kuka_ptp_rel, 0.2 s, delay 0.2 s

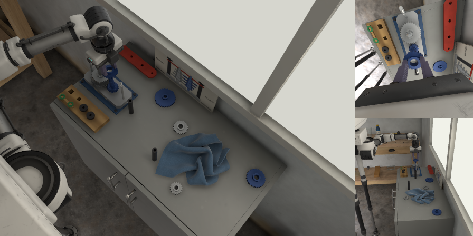R joints -87 90 82 110 -93 -97 66, 638 248 170, 1 0 -100, 100 1 1, 31. Torso joints 659. Base. Camera 292 -293 1081, 37 25 -90, 67 -73 7

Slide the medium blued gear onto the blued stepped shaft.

PTP_REL {A1 0.02, A2 -0.04, A3 0.04, A4 0.02, A5 0.05, A6 0.02, A7 -0.03}
GRIP(0.4)
